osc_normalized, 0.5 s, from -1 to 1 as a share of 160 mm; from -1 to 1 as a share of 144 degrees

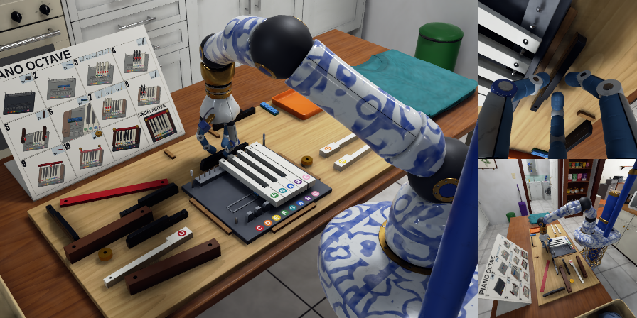R 567 74 52, 0 0 -100, 100 0 0, 24, tips 0 -20 147, 17 10 147, -17 10 147. Base. Camera -248 689 765, 62 -51 -59, -64 -76 -2

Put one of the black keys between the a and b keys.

[0.001, -0.002, -0.020, 0.000, 0.000, 0.000, 0.76, 0.000, 0.031, 0.000, -0.020, -0.017, -0.001, 0.025, -0.016, 0.000, 0.000, 0.000, 0.000]
